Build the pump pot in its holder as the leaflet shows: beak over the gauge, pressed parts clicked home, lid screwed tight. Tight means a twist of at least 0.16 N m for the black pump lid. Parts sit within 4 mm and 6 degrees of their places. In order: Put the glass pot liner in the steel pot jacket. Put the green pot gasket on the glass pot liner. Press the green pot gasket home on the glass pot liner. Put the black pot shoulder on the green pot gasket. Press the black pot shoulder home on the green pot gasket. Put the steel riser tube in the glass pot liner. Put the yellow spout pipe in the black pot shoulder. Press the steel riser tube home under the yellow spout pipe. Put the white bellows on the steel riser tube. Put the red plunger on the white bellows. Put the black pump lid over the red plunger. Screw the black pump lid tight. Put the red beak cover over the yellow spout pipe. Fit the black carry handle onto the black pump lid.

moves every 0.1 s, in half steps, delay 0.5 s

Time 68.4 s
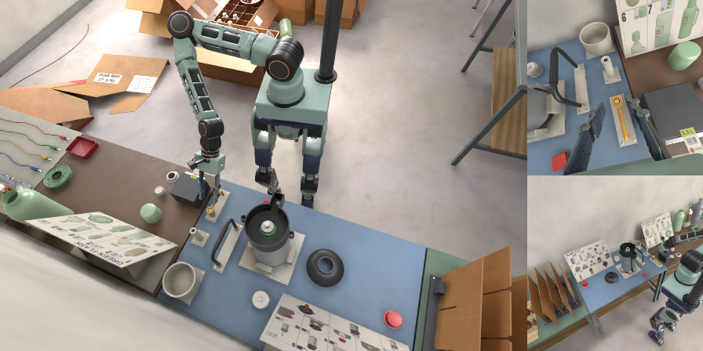C560 R420731365479584450408500538046e414632475

R497534490
R498522492
hold
hold
hold
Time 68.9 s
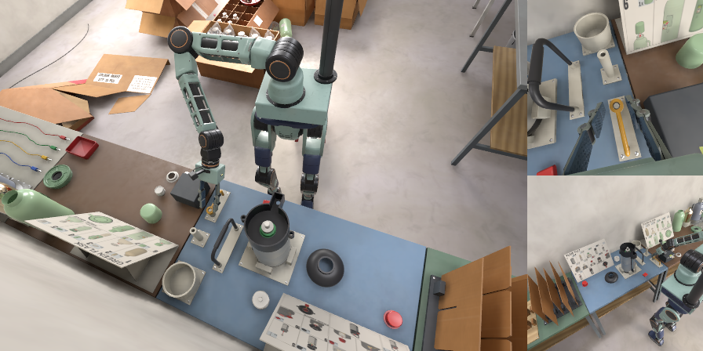C560 R418742360480584450407500537046e411642470

R500500500500500500475
hold
hold
hold
hold
hold
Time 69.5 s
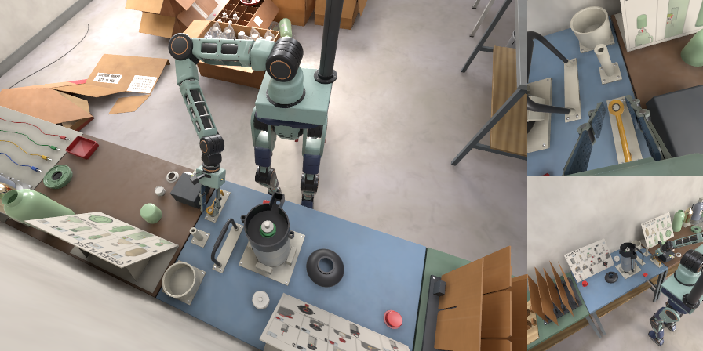C560 R418747359480584450407500537046e411647468

hold
hold
R500486500
R500470500
R502450499e503460505
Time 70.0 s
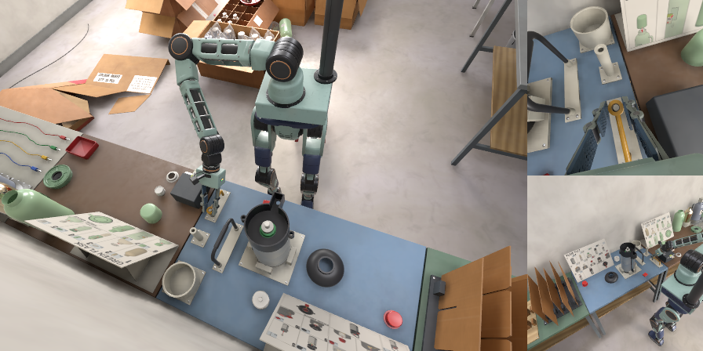C560 R418747359480584450407500537031e411647468

R504434495
R516420488
R530410480498500501500e508432491
R540410477e510438485
R547412473e510440473
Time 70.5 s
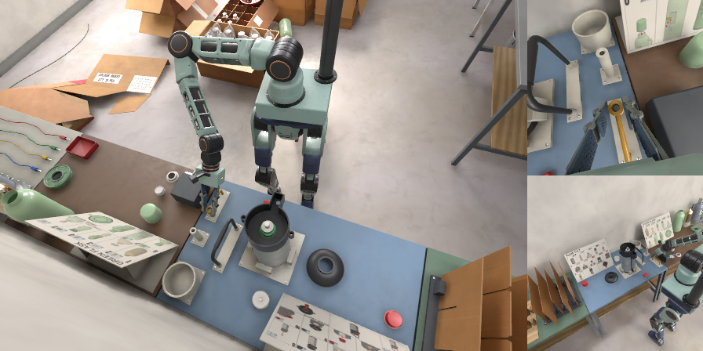C560 R418744359480584450407500537031e411644469

R553416467e509442464
R554422466e511446463
R556422465498500501500e513446462
R561422465e514450460
R561426462
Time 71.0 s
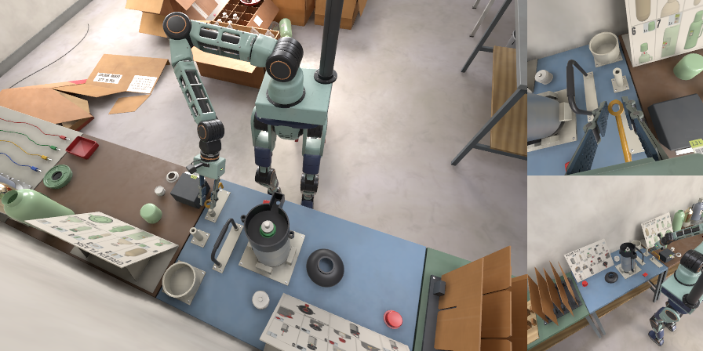C560 R424722355479583449407500537031e413627467

R565428460
R566430459497498499500
R569434460e523464448
R571438459e525466439
R575442454e530464432
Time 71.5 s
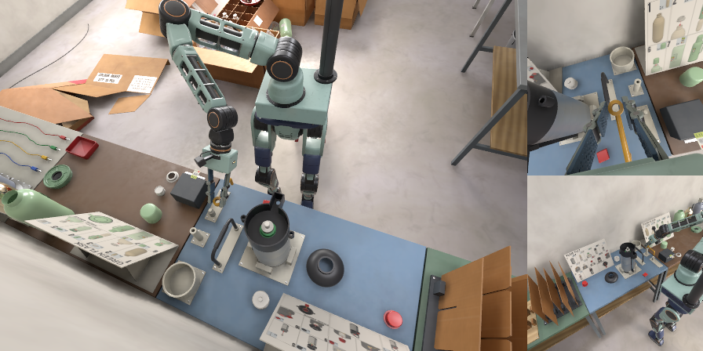C560 R439699347478583449407499537031e416612456

R577448453498500501500e535468429
R575456454e538472430
R568466458498498501500e536476435
R560480463e531484442
R542496476
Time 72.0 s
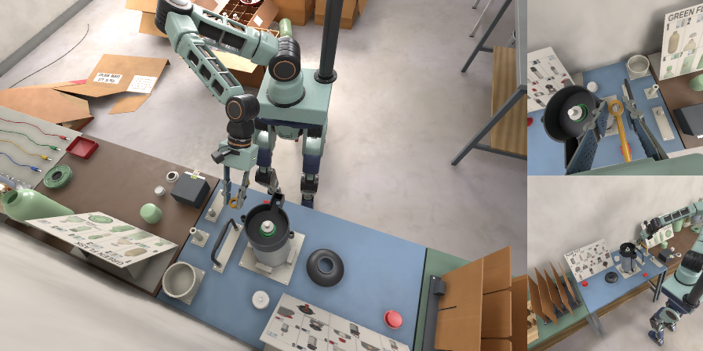C560 R458681336479583448407499537031e423600441

R524506486
R510506494
hold
hold
hold
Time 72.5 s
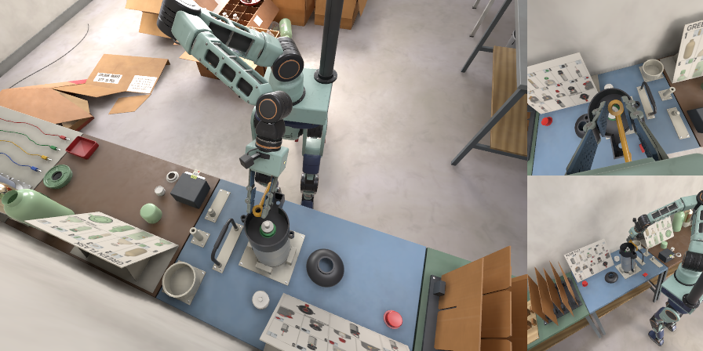C560 R477670324478582447407499536031e433592422

R499516498
R497532499
R497550499
R500560500e491524477
R502556499e490526476
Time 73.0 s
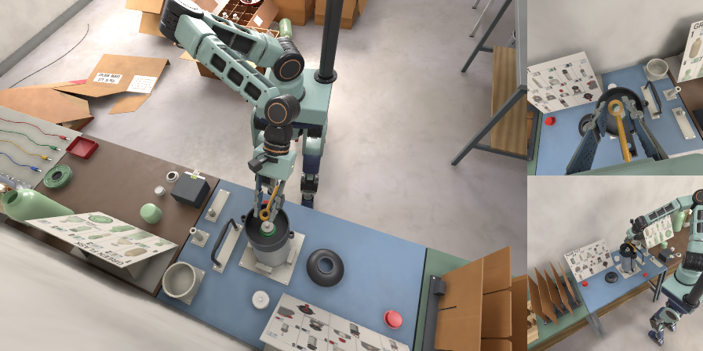C560 R481671322479582447407499536031e434592418

R500544500
R501532502
R501524502
R500522500
R500520500
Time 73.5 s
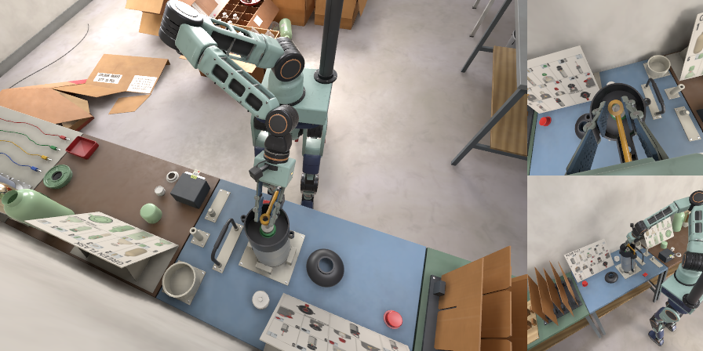C560 R480681322479582447407499536031e433595415

hold
hold
R498502501
hold
R499502503500500500525
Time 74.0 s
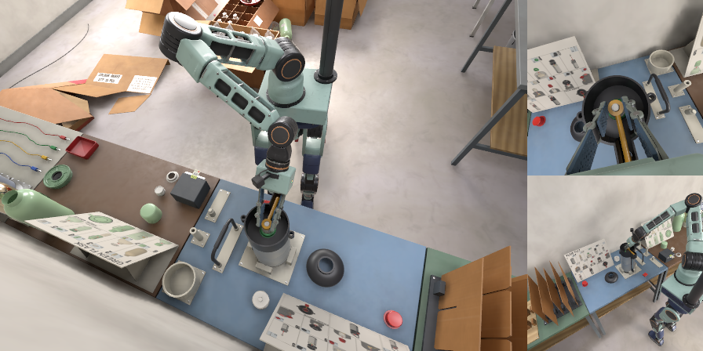C560 R480690322479582447407499536031e433599410

hold
hold
hold
R501500497
hold
hold
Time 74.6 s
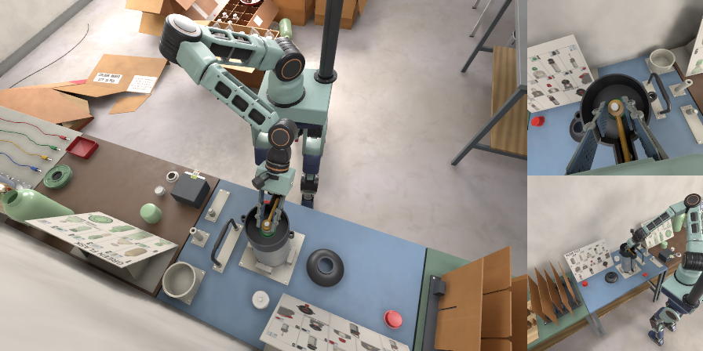C560 R480691322479582446407500536034e432600410

hold
hold
R501486502
R502470503
R499462503e501486518
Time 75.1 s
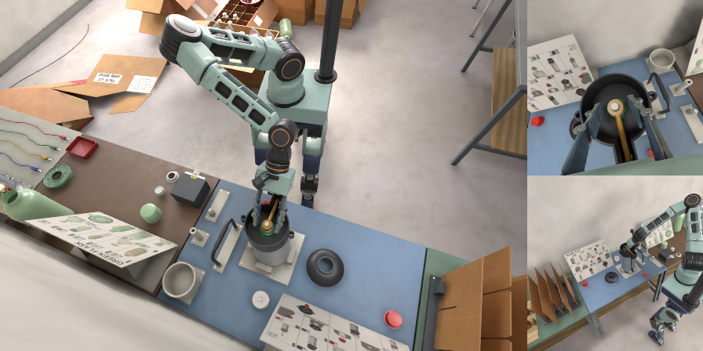C560 R480692322479582447407500536056e432600410

R496460493500498500500e498490517
R484462472500494500500e496496514
R471466450500490500500e491508508
R455480431499482498500e476528507
R446496423497472499506e466544506
R440514424496466500500e459558505
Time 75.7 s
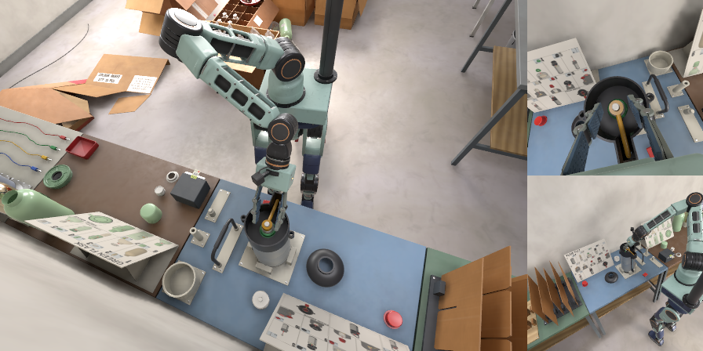C560 R481686322479582446407499536056e433597413

R441530430495462499511
R443546438495462499500
R448558447496464500505
R458572455496464500500
R468580461495464499500e473600490
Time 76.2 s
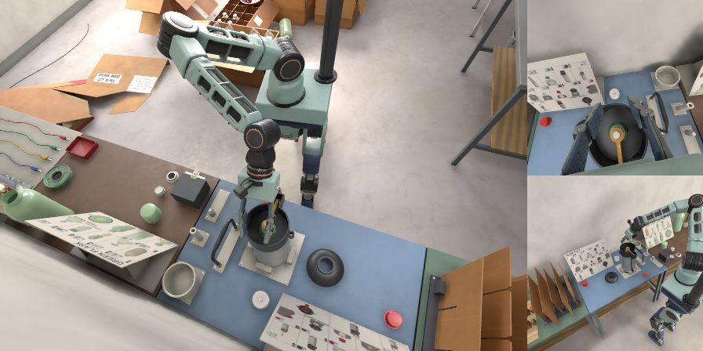C560 R471679308487582444403500523056e428602415

R480588470495464499500e480606486
R492594475496462500500e490604483
R507594480496464500500e500596479
R519594484497464499500e508594477
R528592488497462499500
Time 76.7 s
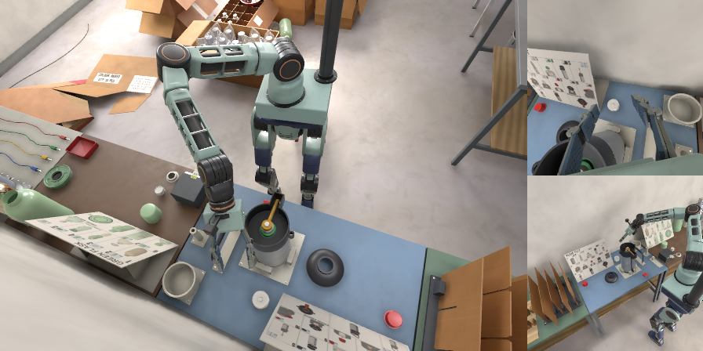C560 R457692292508580441401501487072e419622413

R534588487496464500500
R532578488496468500500
R531568489497472499500
R520548491498480501500
R512530493498488501500
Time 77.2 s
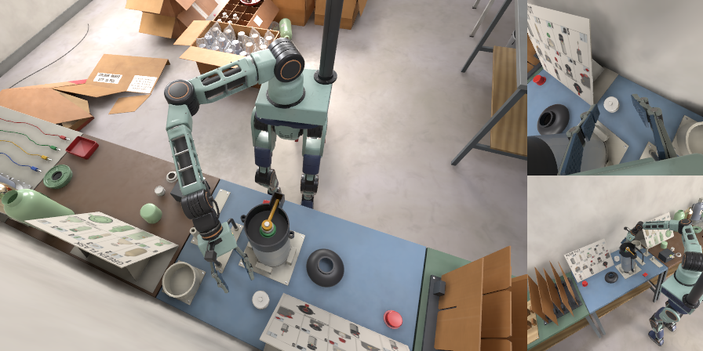C560 R456717285530578445411501454072e417650408

R504512495498494501500
hold
hold
hold
hold
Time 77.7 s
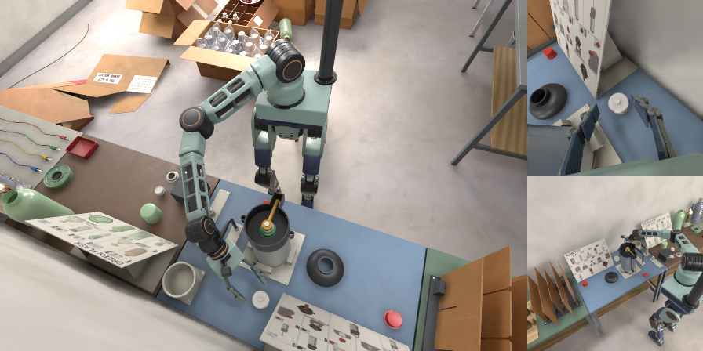C560 R464737281545577454428500431072e424669400

R502510496
R505522493
R509536488
R512544484
R513544486
R509538488
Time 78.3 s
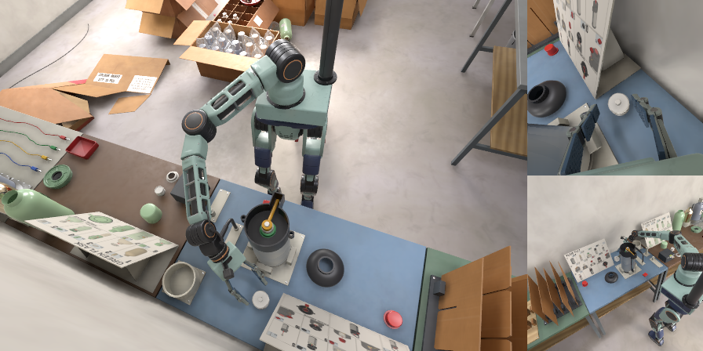C560 R464738281546577455430500429072e425670399

R508528491
R508520493
R503510498
hold
hold
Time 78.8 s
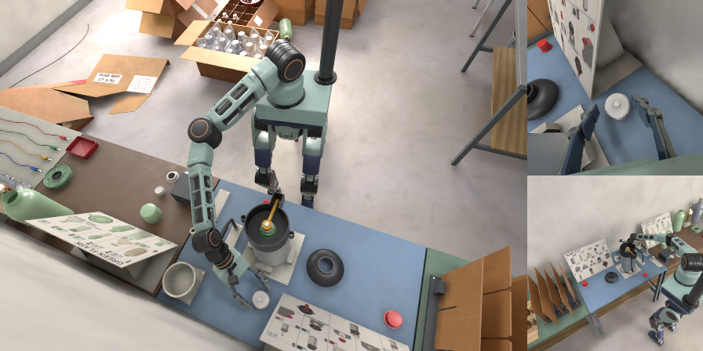C560 R467748277546576455430500429072e430675394

R500500500500500500477
hold
hold
hold
hold
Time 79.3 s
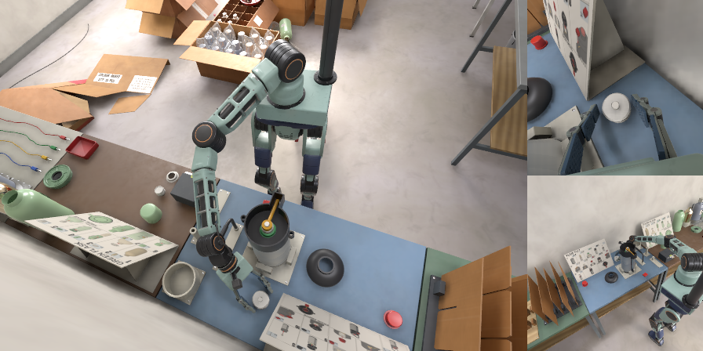C560 R468752276546576455430500429072e432678393

hold
hold
R500500500500500500490
hold
hold
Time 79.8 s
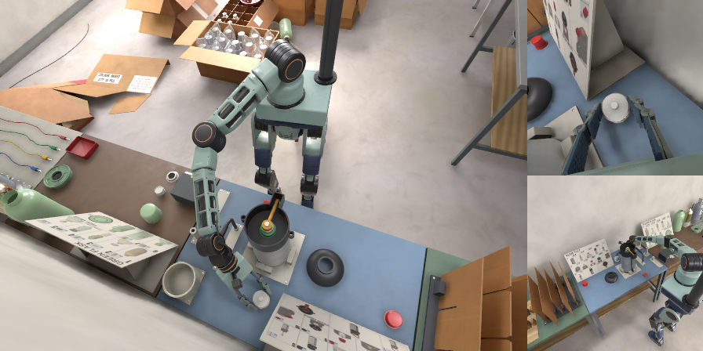C560 R468752276546576455430500429056e432678393

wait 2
R499486498
R499472498
R498452501
R497434502500502500500
R494416506500504500500
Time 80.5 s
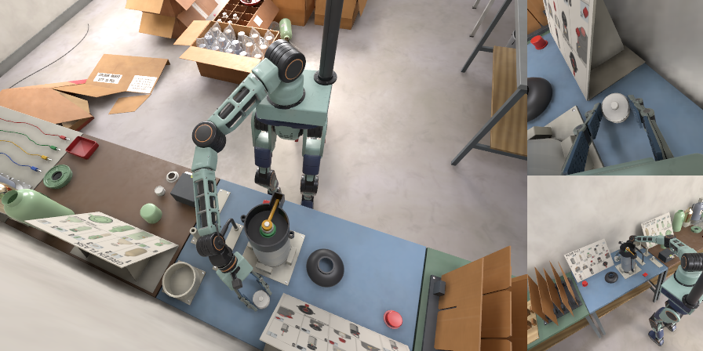C560 R468752276546576455430500429056e432678393

R491406508500506500500
R488400511502508499500
R487400514501508497500
R488402516499510498500
R491402517500510500500e479442528
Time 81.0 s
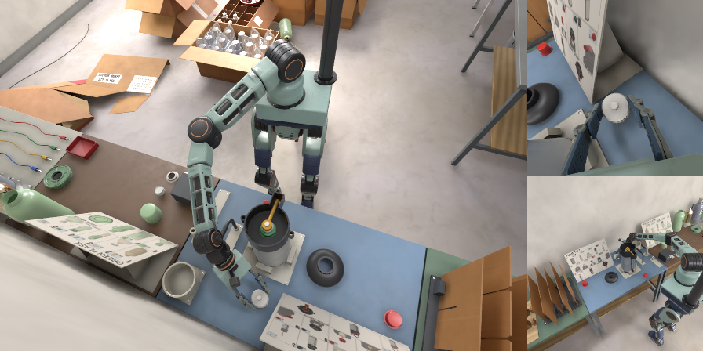C560 R468742276545577454429499429056e429672394

R494398522500510500500e482442529
R499400526502510499500
R503404533502510499500
R510410538502510499500
R515412547500510500500
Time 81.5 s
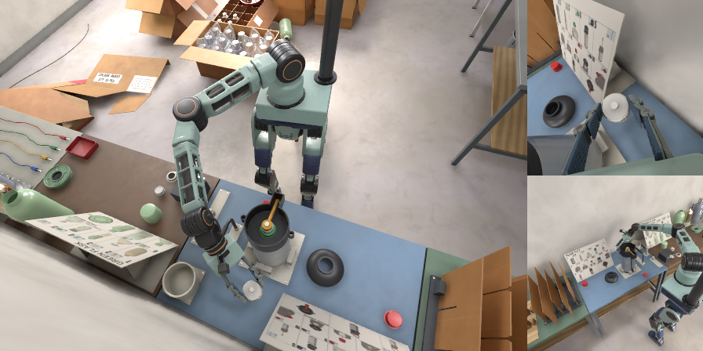C560 R465716280541576450424499435056e421655401

R522418554500510500500
R528430565499510498500
R533444573501510497500e495448563
R537460583502510499500e497452567
R538478585502508499500
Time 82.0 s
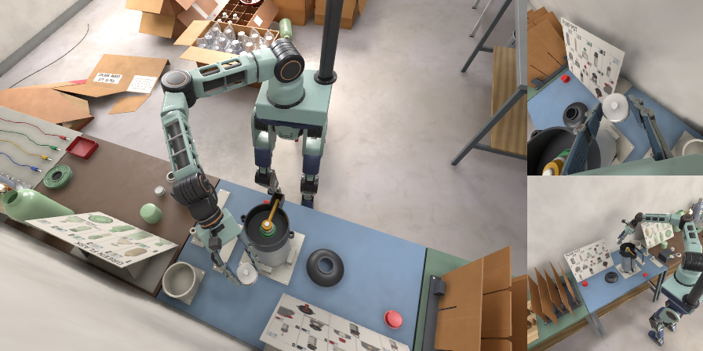C560 R465689288535577447417499444056e417636410

R534498578502508499500
R525512564502506499500
R518520543502504499500
R509520523
R505512509
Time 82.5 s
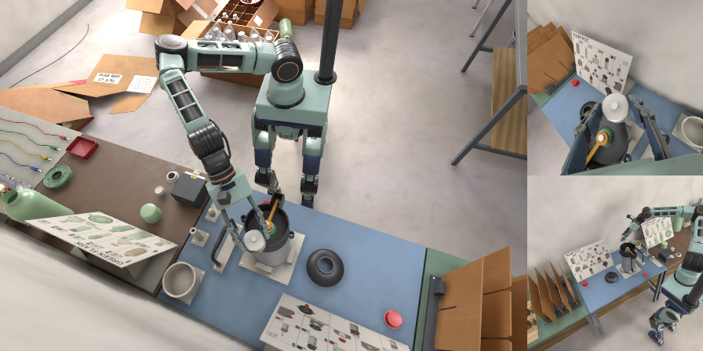C560 R473672307529577443412499453056e416619427

R502504503500500500500
hold
hold
R499500498
hold
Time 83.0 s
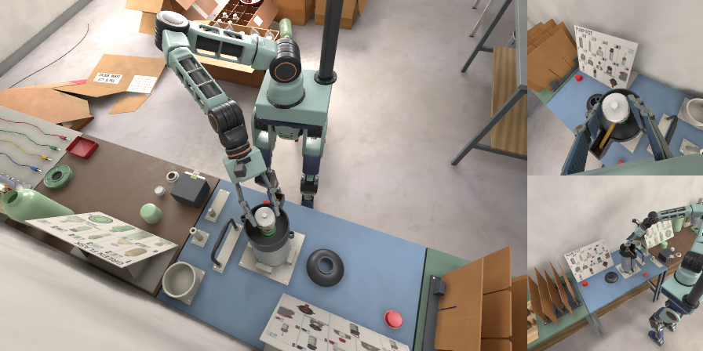C560 R479674322526577442409499458056e417612438

R499500498
R499500498
R499500498
hold
hold
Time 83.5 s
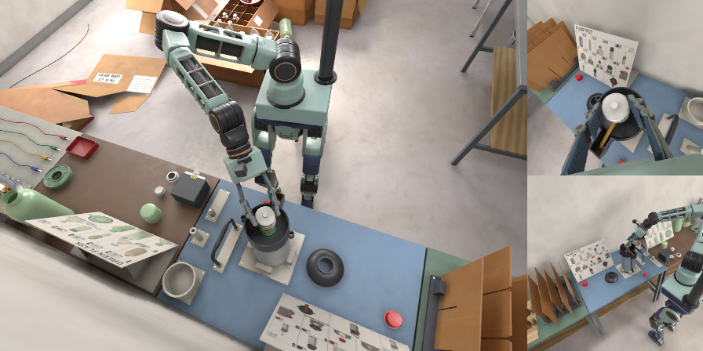C560 R480675323526577442409499458056e417612439

R500514500
R498526501
R500530500
R500532500
R501528502
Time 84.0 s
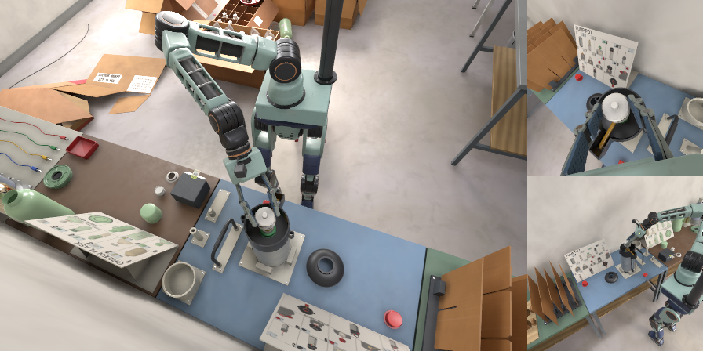C560 R479675322526577442409499458056e417612438

R498520501
R498510501
hold
hold
hold
